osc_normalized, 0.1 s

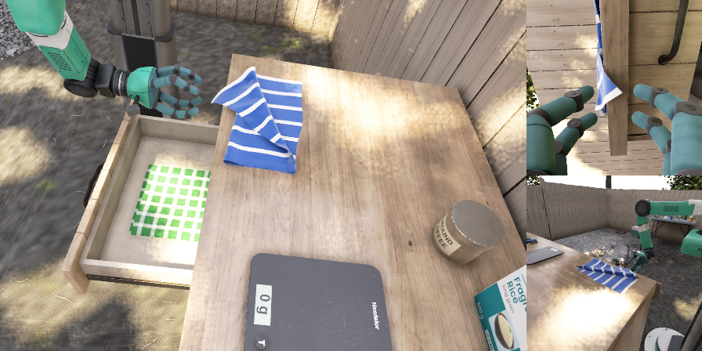R 371 257 281, 0 100 -3, -1 -3 -100, 44, tips 18 -30 147, 18 30 146, -18 29 147, -18 -29 147. Camera 1038 372 863, -62 8 -78, -5 99 14

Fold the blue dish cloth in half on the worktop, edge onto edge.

[0.001, 0.028, 0.000, 0.000, 0.000, 0.000, 0.31, 0.000, 0.000, 0.000, 0.000, 0.000, 0.000, 0.000, 0.000, 0.000, 0.000, 0.000, 0.000]
